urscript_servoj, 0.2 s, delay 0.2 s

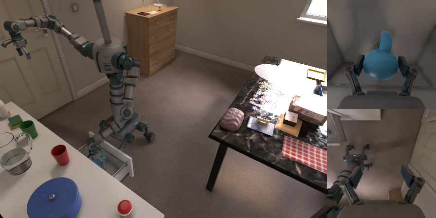R joints 0 118 20 97 119 -97 16, 409 -474 1071, 0 0 -100, 0 -100 0, 96. L joints 40 19 -50 53 39 -69 22, 512 224 450, -1 1 -100, -4 -100 -1, 84. Torso joints 250. Base. Camera 1022 1101 1735, -66 -40 -64, -54 84 3
servoj([0.0061, 2.0565, 0.3422, 1.6977, 2.0770, -1.6870, 0.2721]) # right
rq_move(0) # right
servoj([0.7048, 0.3368, -0.8795, 0.9317, 0.6857, -1.2069, 0.3876]) # left
rq_move(33) # left
set_torso([0.250])
set_base([0.000, 0.000, 0.0000])

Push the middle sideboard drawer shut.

servoj([0.0072, 2.0562, 0.3419, 1.6979, 2.0769, -1.6875, 0.2721]) # right
servoj([0.6942, 0.4257, -0.8536, 1.1786, 0.6954, -1.3681, 0.4676]) # left
rq_move(1) # left
set_base([0.000, 0.000, -0.0001])
